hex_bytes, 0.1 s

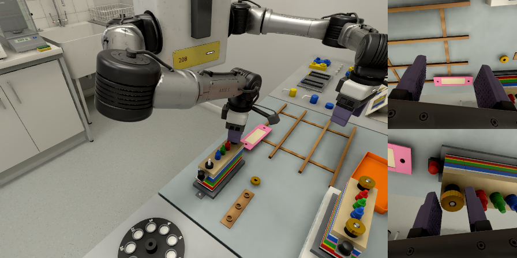R 131 439 536, 0 100 0, -34 0 -94, 35. L 417 339 498, 0 100 0, -82 0 -58, 68. Base. Camera 1418, 0 62 79, 100 0 0

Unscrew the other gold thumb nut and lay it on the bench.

7FF80180080D815AE0A1280080080080080080047F800800800
